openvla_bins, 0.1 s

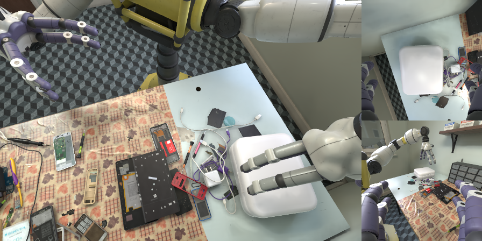R -336 -181 566, 90 42 9, -34 83 -44, 202, tips 29 -117 235, 29 116 235, -29 116 235, -29 -116 235. L 329 154 505, -1 55 83, -100 5 -5, 202, tips 29 147 211, 29 -148 215, -29 -148 215, -29 148 215. Camera 720, 3 -42 -91

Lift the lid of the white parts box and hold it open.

128 128 128 128 128 128 255 128 128 128 128 128 128 128 128 128 128 128 128 128 132 130 133 126 125 255 128 128 128 128 128 128 128 128 128 128 128 128
